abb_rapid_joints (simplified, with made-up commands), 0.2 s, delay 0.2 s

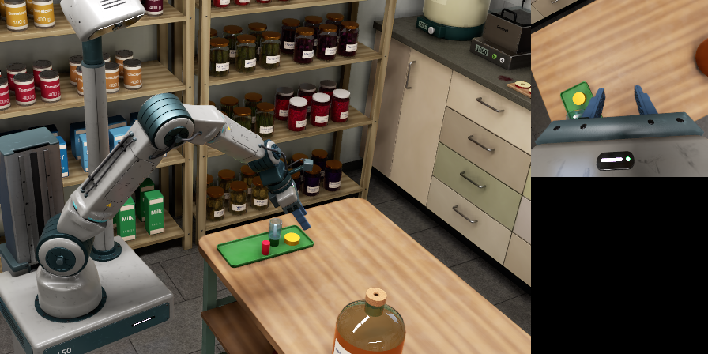R joints -56 32 36 103 -61 33 -109, 177 603 1038, 25 47 -85, 87 -49 -2, 51. Torso joints 553. Base. Camera 1416 -492 2107, -69 53 -50, 58 81 6
MoveAbsJ [-56.1,31.8,35.8,102.7,-61.5,33.1,-109.4], v10, fine, tool0;
g_MoveTo 51.0;
Set_torso [553.0];
Set_base [0.0,0.0,0.0];

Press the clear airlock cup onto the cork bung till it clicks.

MoveAbsJ [-67.4,36.0,33.7,102.7,-70.2,31.4,-100.6], v300, fine, tool0;
Set_base [-0.1,0.0,0.0];
